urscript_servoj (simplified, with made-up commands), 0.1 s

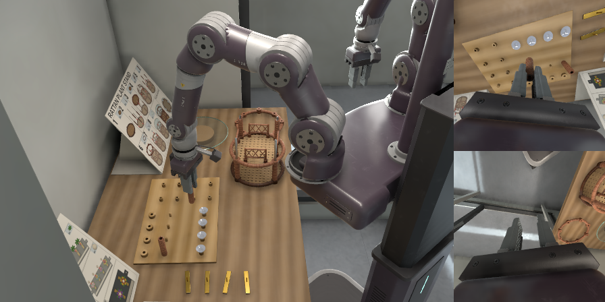R joints 21 -3 31 126 0 25 0, 292 -275 308, 0 0 -100, 34 94 0, 31. L joints 28 29 37 98 -3 16 1, 368 355 175, 0 2 -100, -45 89 1, 16. Torso joints 814. Base. Camera -406 760 1010, 63 -45 -63, -61 -79 -5
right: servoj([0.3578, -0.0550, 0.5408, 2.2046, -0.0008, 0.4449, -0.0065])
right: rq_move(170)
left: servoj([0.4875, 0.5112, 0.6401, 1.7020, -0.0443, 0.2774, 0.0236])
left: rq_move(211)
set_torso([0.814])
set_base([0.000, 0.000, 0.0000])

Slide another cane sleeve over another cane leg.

right: servoj([0.3594, -0.0557, 0.5409, 2.2053, 0.0027, 0.4444, -0.0113])
left: servoj([0.3138, 0.4040, 0.6578, 1.8135, -0.0170, 0.2673, 0.0659])
left: rq_move(255)
set_base([0.000, 0.000, -0.0003])
